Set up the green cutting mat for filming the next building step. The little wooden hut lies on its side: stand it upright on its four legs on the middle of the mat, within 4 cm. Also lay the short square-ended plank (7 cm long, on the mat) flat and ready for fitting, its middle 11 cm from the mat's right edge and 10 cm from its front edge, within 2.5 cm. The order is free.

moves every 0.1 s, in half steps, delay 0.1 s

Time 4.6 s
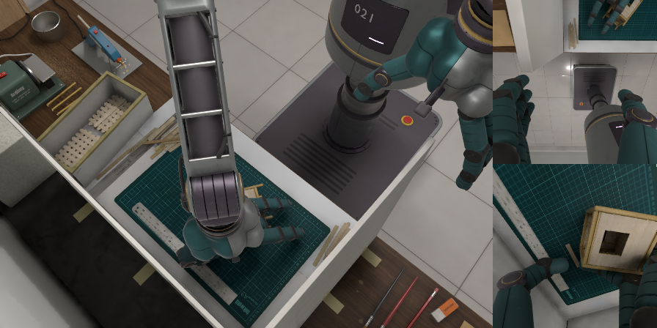C563 R487733312500600501591499541015t500474707i537660710m500518708r463660710e482574398 L576660351500600500425500566202t500620732i537383734m500383734r463383734e624475376

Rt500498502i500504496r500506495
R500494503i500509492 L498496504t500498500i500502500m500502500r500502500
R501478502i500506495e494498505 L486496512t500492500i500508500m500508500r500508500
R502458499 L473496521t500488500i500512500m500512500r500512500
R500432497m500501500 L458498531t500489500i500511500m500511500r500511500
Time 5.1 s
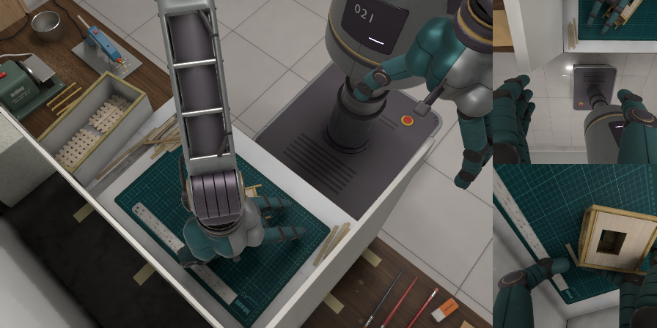C563 R487731312500600500591500541021t500474708i537664706m500523711r463664707e481571399 L574660352500600500425500566197t500614732i537389735m500389735r463389735e622474376

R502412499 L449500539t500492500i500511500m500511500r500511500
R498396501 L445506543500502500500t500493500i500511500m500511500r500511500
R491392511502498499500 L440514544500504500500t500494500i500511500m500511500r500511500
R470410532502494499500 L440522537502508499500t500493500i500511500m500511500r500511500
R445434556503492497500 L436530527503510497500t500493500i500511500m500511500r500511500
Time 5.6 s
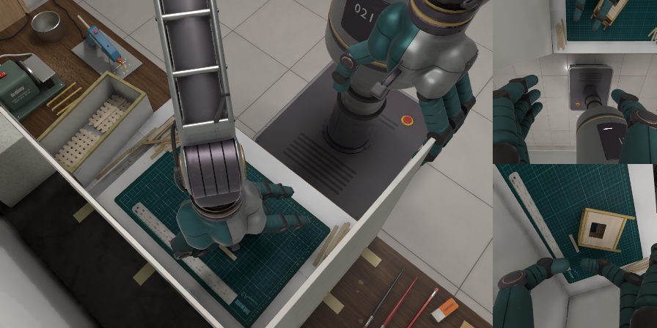C563 R485705314499600499590501543022t500473708i537664707m500524711r463664707e478552406 L559663363502600500427502568163t500600733i537409735m500409735r463409735e604476377

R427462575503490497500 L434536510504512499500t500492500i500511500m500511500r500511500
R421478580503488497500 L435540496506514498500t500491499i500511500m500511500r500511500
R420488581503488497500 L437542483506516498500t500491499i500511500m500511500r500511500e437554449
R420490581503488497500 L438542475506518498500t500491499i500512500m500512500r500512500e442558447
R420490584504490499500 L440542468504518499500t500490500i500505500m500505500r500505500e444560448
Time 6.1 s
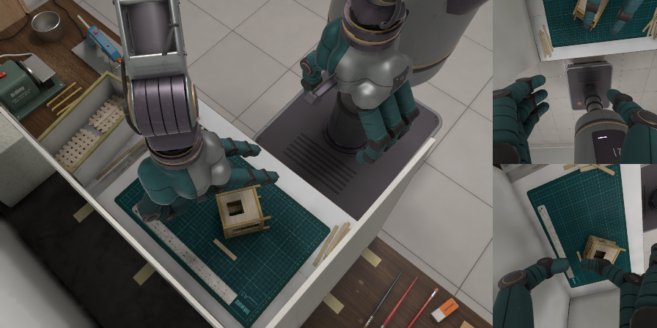C563 R467699332500600499586501552022t500473708i537664707m500524711r463664707e465543424 L543673362507600503435502576136t500589732i537425735m500425735r463425735e584488369

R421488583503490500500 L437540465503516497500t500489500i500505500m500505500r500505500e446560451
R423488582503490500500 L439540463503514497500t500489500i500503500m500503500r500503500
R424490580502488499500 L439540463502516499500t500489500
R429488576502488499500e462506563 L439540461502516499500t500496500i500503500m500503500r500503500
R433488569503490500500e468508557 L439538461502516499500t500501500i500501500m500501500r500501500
